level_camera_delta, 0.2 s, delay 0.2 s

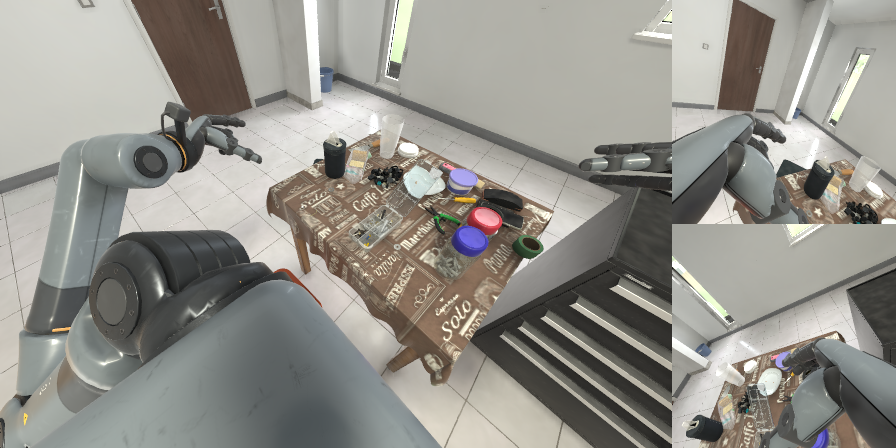R 389 198 281, -60 46 65, 79 27 54, 96, tips 17 -13 122, 29 106 124, 6 107 125, -18 107 121. L -197 269 451, 68 55 48, 51 12 -85, 71, tips 17 13 122, 29 -105 124, 6 -44 81, -13 -39 73. Camera 1397, 0 78 63, 100 0 0

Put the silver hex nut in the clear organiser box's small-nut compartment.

R500500500 L501506504498500502487t500492502i499513501m500500495r500499494
